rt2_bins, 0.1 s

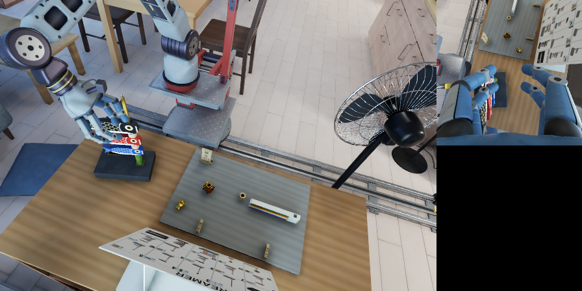R 873 50 330, -14 50 -86, 97 22 -3, 42, tips 19 -29 147, 18 29 147, -18 29 146, -18 -29 147. Base. Camera 1245 403 854, -62 -12 -78, -29 95 9

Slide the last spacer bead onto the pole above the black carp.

0 132 145 120 131 128 127 169 128 128 128 128 128 128 128 128 128 128 128 128 128 128 128
